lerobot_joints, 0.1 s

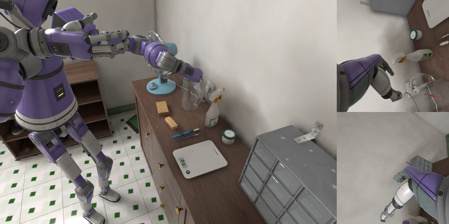R joints 81 49 -23 130 -121 63 -42, 446 -83 660, 30 94 12, 94 -27 -20, 96, tips 15 -12 123, 21 106 124, 4 106 125, -13 107 122. L joints 71 53 -58 101 15 -92 15, 542 401 271, -2 78 -63, -100 3 7, 36, tips 15 -7 124, 15 -73 125, 7 -44 74, -10 -40 66. Torso joints 511. Camera 789 -493 820, -31 70 -64, 91 41 0
{"right_j1.pos": 80.9, "right_j2.pos": 48.6, "right_j3.pos": -22.8, "right_j4.pos": 130.3, "right_j5.pos": -120.9, "right_j6.pos": 62.9, "right_j7.pos": -42.3, "right_grip.pos": 100, "right_thumb_x.pos": 14.9, "right_thumb_y.pos": -12.0, "right_thumb_z.pos": 123.1, "right_index_x.pos": 21.1, "right_index_y.pos": 105.6, "right_index_z.pos": 124.2, "right_middle_x.pos": 4.0, "right_middle_y.pos": 106.3, "right_middle_z.pos": 125.3, "right_ring_x.pos": -12.5, "right_ring_y.pos": 106.7, "right_ring_z.pos": 121.6, "left_j1.pos": 70.9, "left_j2.pos": 53.5, "left_j3.pos": -58.2, "left_j4.pos": 101.0, "left_j5.pos": 15.1, "left_j6.pos": -91.6, "left_j7.pos": 14.5, "left_grip.pos": 38, "left_thumb_x.pos": 15.5, "left_thumb_y.pos": -7.1, "left_thumb_z.pos": 124.2, "left_index_x.pos": 15.3, "left_index_y.pos": -73.2, "left_index_z.pos": 125.3, "left_middle_x.pos": 6.6, "left_middle_y.pos": -43.8, "left_middle_z.pos": 73.8, "left_ring_x.pos": -10.0, "left_ring_y.pos": -40.2, "left_ring_z.pos": 66.0, "t1.pos": 511.0}

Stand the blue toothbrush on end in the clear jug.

{"right_j1.pos": 80.9, "right_j2.pos": 48.6, "right_j3.pos": -22.8, "right_j4.pos": 130.3, "right_j5.pos": -120.9, "right_j6.pos": 62.9, "right_j7.pos": -42.3, "right_grip.pos": 100, "right_thumb_x.pos": 14.9, "right_thumb_y.pos": -12.0, "right_thumb_z.pos": 123.1, "right_index_x.pos": 21.1, "right_index_y.pos": 105.6, "right_index_z.pos": 124.3, "right_middle_x.pos": 3.9, "right_middle_y.pos": 106.3, "right_middle_z.pos": 125.3, "right_ring_x.pos": -12.6, "right_ring_y.pos": 106.7, "right_ring_z.pos": 121.6, "left_j1.pos": 69.9, "left_j2.pos": 50.4, "left_j3.pos": -57.5, "left_j4.pos": 99.7, "left_j5.pos": 18.4, "left_j6.pos": -85.7, "left_j7.pos": 12.4, "left_grip.pos": 23, "left_thumb_x.pos": 15.5, "left_thumb_y.pos": -19.1, "left_thumb_z.pos": 124.2, "left_index_x.pos": 15.3, "left_index_y.pos": -69.2, "left_index_z.pos": 125.3, "left_middle_x.pos": 6.6, "left_middle_y.pos": -43.8, "left_middle_z.pos": 73.3, "left_ring_x.pos": -9.9, "left_ring_y.pos": -40.2, "left_ring_z.pos": 66.1, "t1.pos": 511.0}
